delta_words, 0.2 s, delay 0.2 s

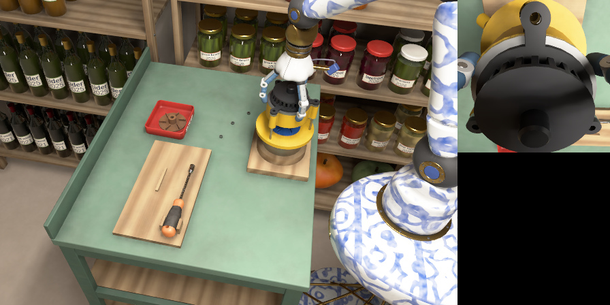R 174 683 814, -1 100 1, -64 0 -77, 104, tips 0 -62 147, 52 30 147, -50 29 147. Base. Camera 879, 2 73 68, 100 -3 0

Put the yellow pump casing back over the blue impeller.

R down 9 tipaway 0 close 14t500533497i456475488m544478488 B500500500
